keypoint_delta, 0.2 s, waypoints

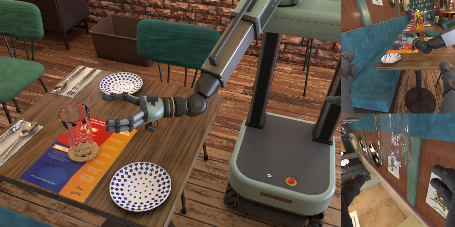R -175 546 682, -97 -12 -23, 23 1 -97, 104, tips 0 -61 145, 12 60 147, -12 60 146. L 371 454 545, -99 7 15, 16 21 97, 126, tips 0 75 145, 12 -74 147, -12 -74 147. Camera 687, -1 63 77, 100 2 0

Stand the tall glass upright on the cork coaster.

R513490505498501498506501491i500501500m500501500 L500500500
